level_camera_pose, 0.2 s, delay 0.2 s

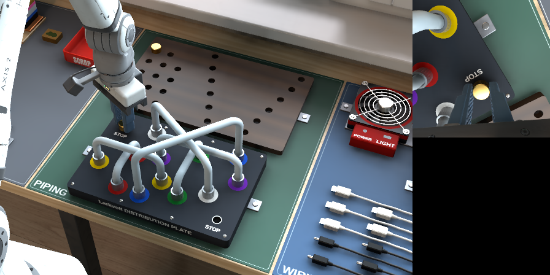R -168 909 862, 0 100 0, -65 0 76, 21. Camera 939, -1 74 67, 100 1 0
R458727465500600500435500576021

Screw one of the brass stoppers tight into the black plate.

R458727466500600500459500591000
